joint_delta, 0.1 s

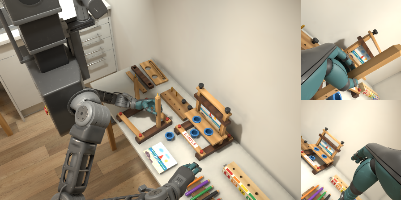R joints -50 26 81 120 111 -76 -50, 236 -562 372, 39 14 -91, 86 30 41, 96, tips 15 -12 123, 21 106 124, 4 106 125, -13 107 122. L joints -3 19 -42 95 -22 11 125, 427 -71 155, 9 -100 -1, -100 -9 3, 15, tips 15 -31 124, 24 -61 125, 6 -62 125, -10 -43 56. Torso joints 558. Base. Camera -114 -946 1366, 34 59 -73, 85 -53 -3

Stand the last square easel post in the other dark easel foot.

Rt500500500r500500500 L499495503488500509495485t502487496i499507498m499505498r500500500 B500500500
